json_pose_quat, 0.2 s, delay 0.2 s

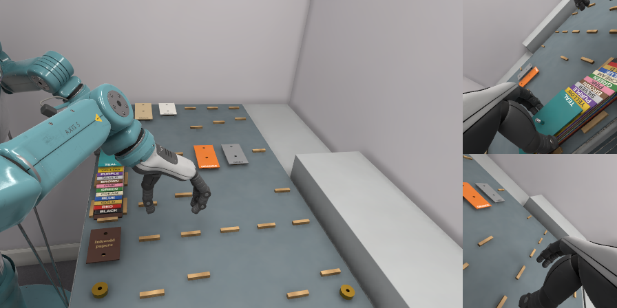R 461 -162 104, 0 0 -100, 100 0 0, 65, tips 16 7 124, 22 87 126, 4 87 125. L 335 116 61, 0 3 -100, -100 -2 0, 52, tips 15 -14 125, 21 -81 126, 4 -82 126. Base. Camera 413 -629 512, 26 81 -52, 97 -24 10
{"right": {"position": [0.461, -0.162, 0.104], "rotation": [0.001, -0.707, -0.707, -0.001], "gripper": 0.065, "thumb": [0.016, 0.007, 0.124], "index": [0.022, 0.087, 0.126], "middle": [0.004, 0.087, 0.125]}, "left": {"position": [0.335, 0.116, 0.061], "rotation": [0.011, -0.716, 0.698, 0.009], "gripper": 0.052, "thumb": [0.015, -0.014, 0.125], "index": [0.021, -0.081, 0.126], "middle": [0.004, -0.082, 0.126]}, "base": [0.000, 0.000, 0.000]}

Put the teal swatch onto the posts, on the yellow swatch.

{"right": {"index": [0.022, 0.087, 0.125]}, "left": {"position": [0.334, 0.116, 0.058], "gripper": 0.038, "thumb": [0.015, -0.016, 0.125], "index": [0.021, -0.079, 0.126], "middle": [0.004, -0.080, 0.126]}}
